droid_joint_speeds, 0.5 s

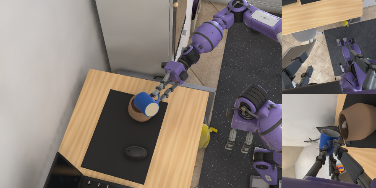R joints 99 57 -68 99 36 1 -18, 700 136 168, 42 91 -5, -43 15 -89, 13. L joints 69 137 -3 106 141 -110 29, 352 339 388, 0 0 -100, 0 -100 0, 128. Torso joints 350. Camera 484 937 1663, 17 -46 -87, -97 -25 -5

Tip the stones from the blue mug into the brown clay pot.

[-0.07, -0.02, 0.05, -0.05, 0.10, 0.10, 0.11, 1.00, 0.00, 0.00, 0.00, 0.00, 0.00, 0.00, 0.00, 0.00, 0.000]
